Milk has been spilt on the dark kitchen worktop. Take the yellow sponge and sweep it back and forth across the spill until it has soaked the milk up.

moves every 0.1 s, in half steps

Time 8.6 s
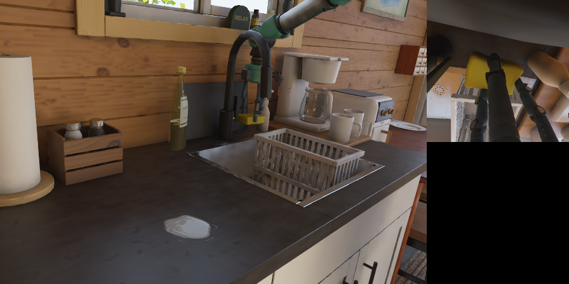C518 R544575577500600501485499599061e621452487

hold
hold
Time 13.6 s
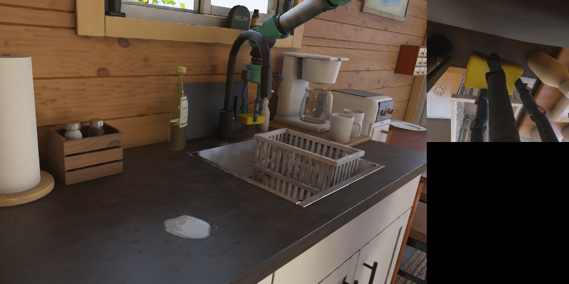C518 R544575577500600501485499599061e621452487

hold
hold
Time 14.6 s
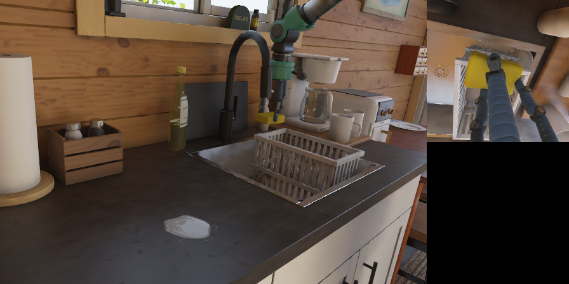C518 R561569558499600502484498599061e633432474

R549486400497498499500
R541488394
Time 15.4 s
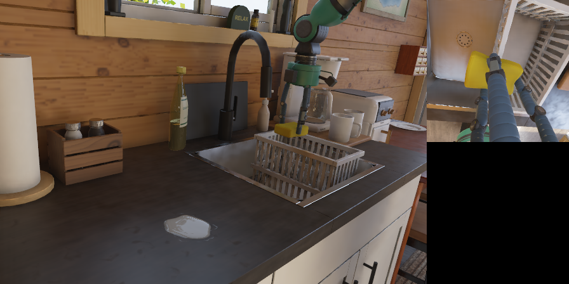C518 R570567512499600502482498598061e644413447

R479506390
R470508394
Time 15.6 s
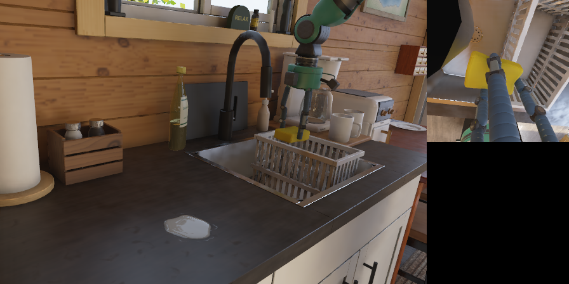C518 R568568501499600502481498598061e644411442

R462508395
R456510397
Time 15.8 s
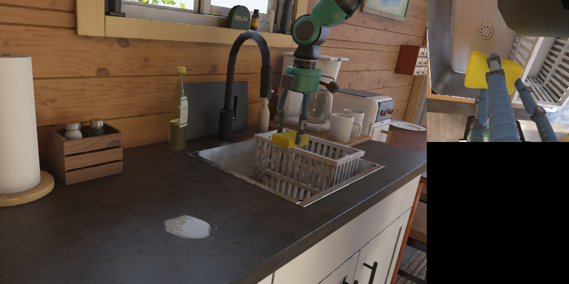C518 R564569490499600502481498598061e643410437

R451512399498502501500
R444512404
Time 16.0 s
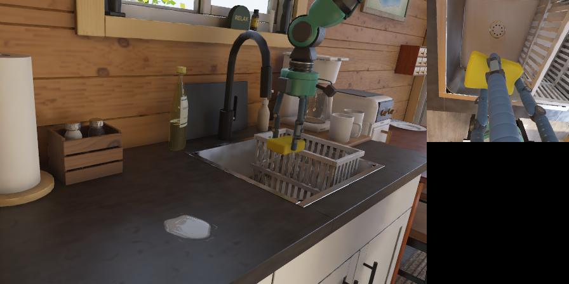C518 R558571480500600502482498598061e641410433

R440510405
R437510408
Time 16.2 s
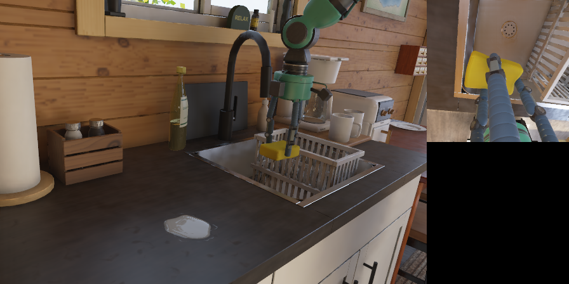C518 R552572470500600502482498598061e638411429

R433512410498502501500
R430512413
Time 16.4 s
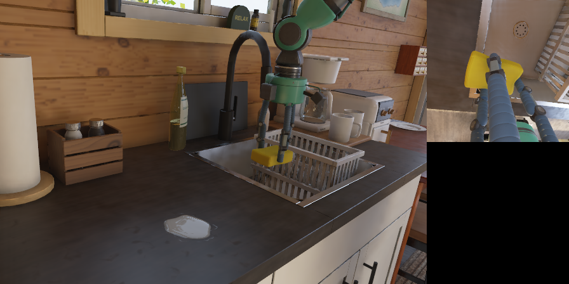C518 R545573461500600502483498599061e634412426

R428514414
R427514415496502501500
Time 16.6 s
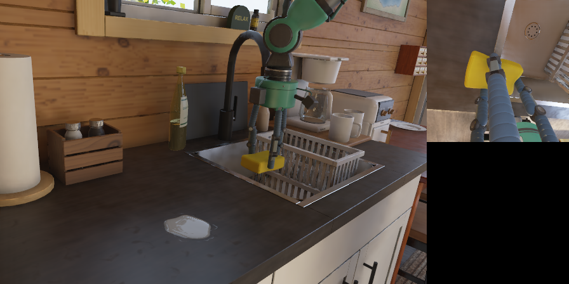C518 R538574452500600502483498599061e630414422

R425516415
R423516416
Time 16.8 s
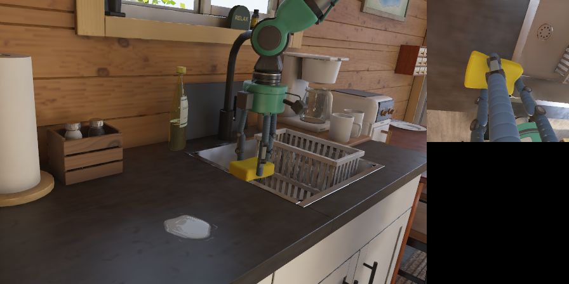C518 R531576443500600501484499599061e624416419

R425518417499502503500
R426520419
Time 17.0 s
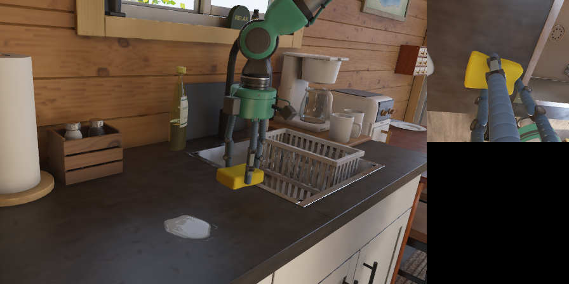C518 R523578434500600501485499599061e619419416

R431522426
R446516443
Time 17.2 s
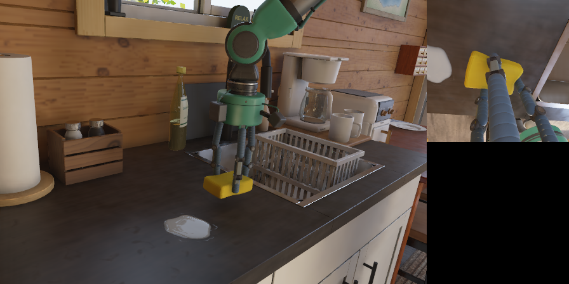C518 R516580427500600501485499599061e614422413

R466512462
R485506482
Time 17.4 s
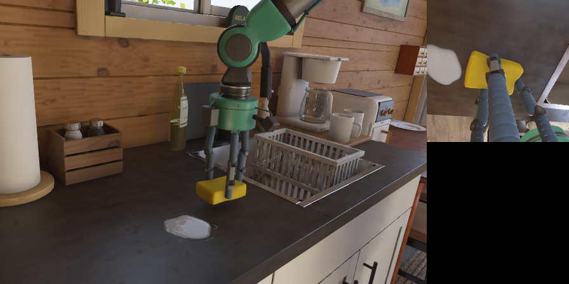C518 R514581423500600501485499599061e611425411

R493502494
R498500501
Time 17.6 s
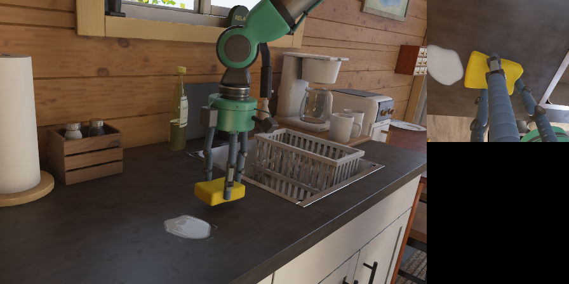C518 R513582423499600501485499599061e610425411

hold
hold
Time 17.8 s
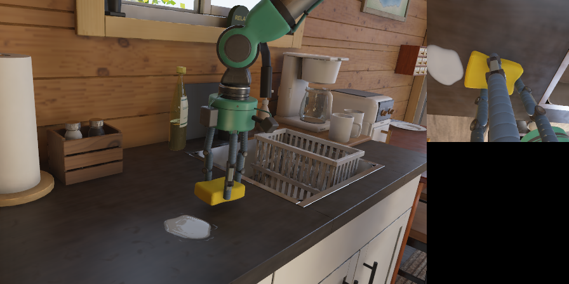C518 R513581423499600501485499599061e610425411

hold
hold
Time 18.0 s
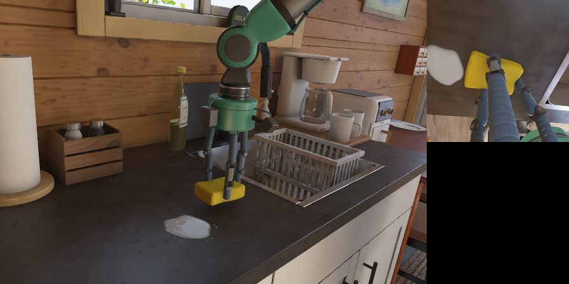C518 R513581423499600501485499599061e610425411

hold
hold
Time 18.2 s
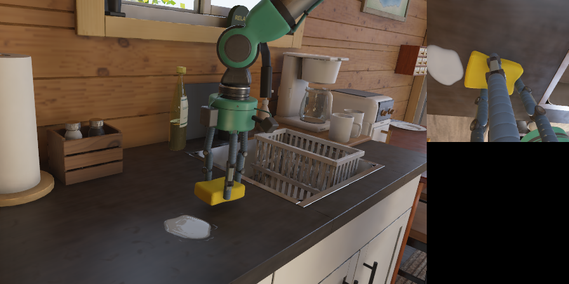C518 R513581423499600501485499599061e610425411

hold
hold
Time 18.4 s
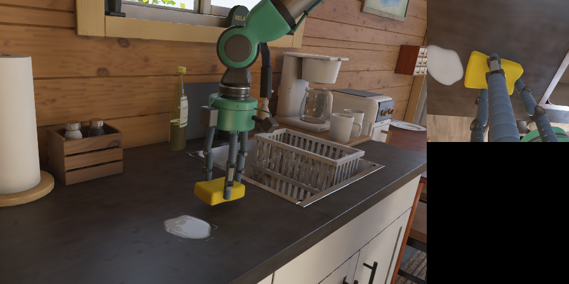C518 R513581423499600501485499599061e611425411

hold
hold
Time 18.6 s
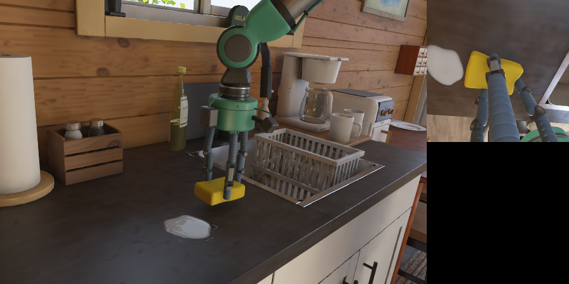C518 R513581423499600501485499599061e611425411

hold
hold
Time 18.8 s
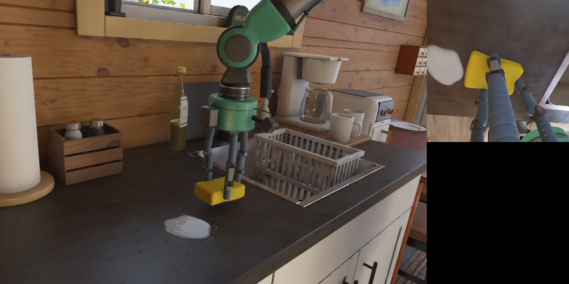C518 R513581423499600501485499599061e611425411

hold
hold
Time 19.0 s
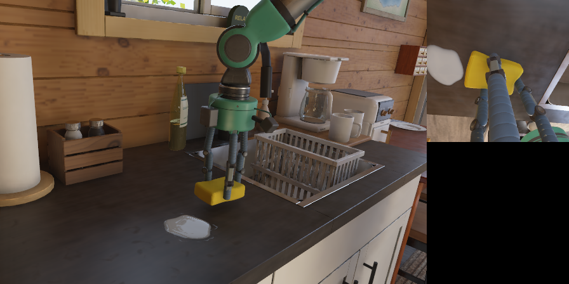C518 R513581423499600501485499599061e610425411

hold
hold
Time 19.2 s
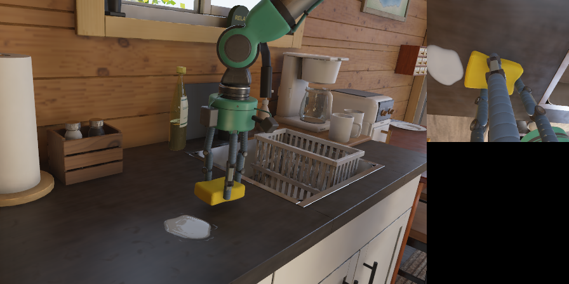C518 R513581423499600501485499599061e610425411

hold
hold
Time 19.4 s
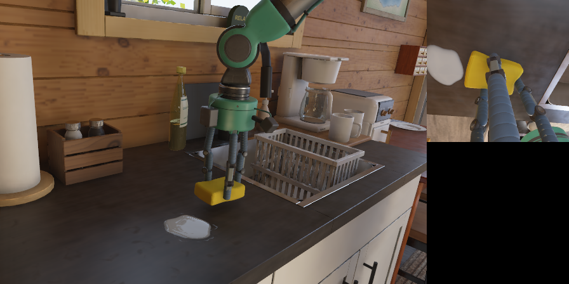C518 R513581423499600501485499599061e610425411

hold
hold
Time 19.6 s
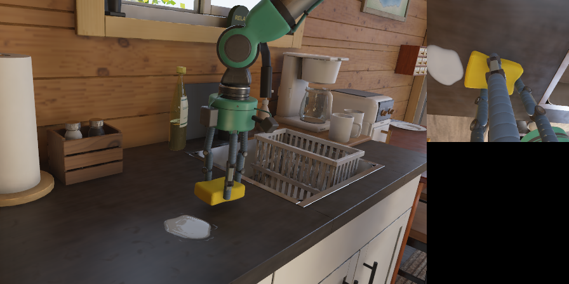C518 R513581423499600501485499599061e610425411

hold
hold
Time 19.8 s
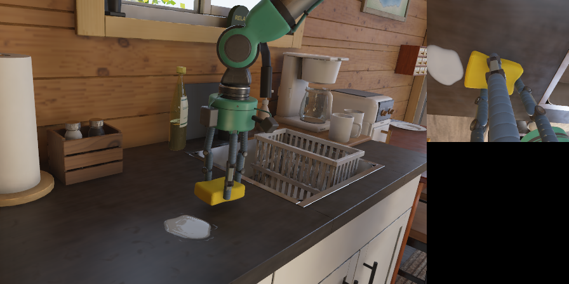C518 R513581423499600501485499599061e610425411

hold
hold
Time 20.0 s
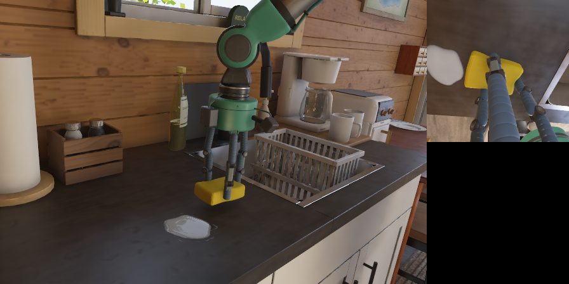C518 R513581423499600501485499599061e610425411

hold
hold
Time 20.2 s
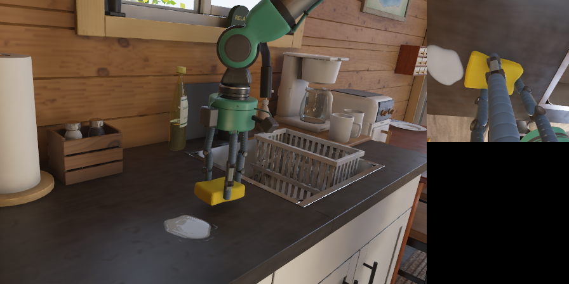C518 R513581423499600501485499599061e610425411

hold
hold
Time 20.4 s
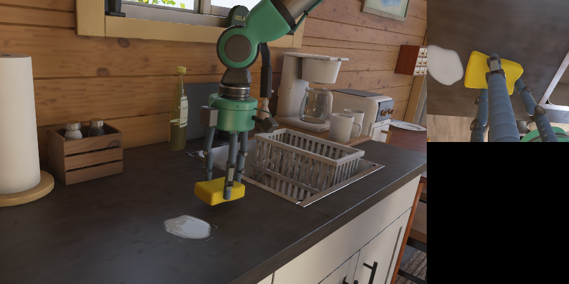C518 R513581423499600501485499599061e610425411

hold
hold
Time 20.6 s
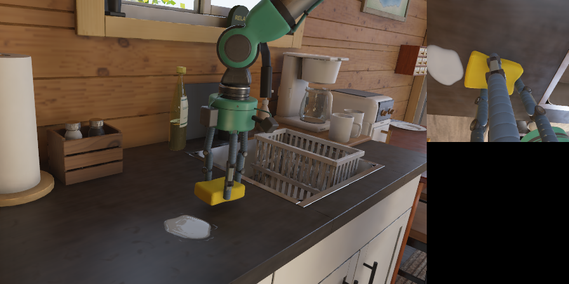C518 R513581423499600501485499599061e610425411

hold
hold
